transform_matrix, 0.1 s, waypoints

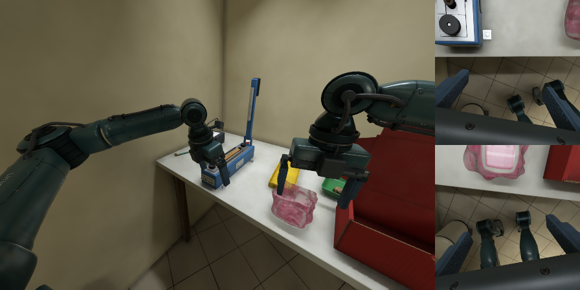R 408 -85 195, 0 0 -100, 0 -100 0, 110. L 478 163 145, 17 -19 -97, -54 -84 7, 110. Base. Head 19 25. Camera 117 29 428, 86 29 -43, 32 -95 0
right matrix: 1.000 0.000 0.000 0.408 0.000 -1.000 0.000 -0.085 0.000 0.000 -1.000 0.195; gripper: 0.110
left matrix: 0.826 -0.538 0.165 0.478 -0.508 -0.839 -0.192 0.163 0.242 0.074 -0.967 0.145; gripper: 0.110
base: 0.000 0.000 0.000
head: 0.324 0.440

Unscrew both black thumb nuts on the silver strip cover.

left matrix: 0.800 -0.566 0.197 0.483 -0.550 -0.824 -0.136 0.159 0.240 0.000 -0.971 0.148
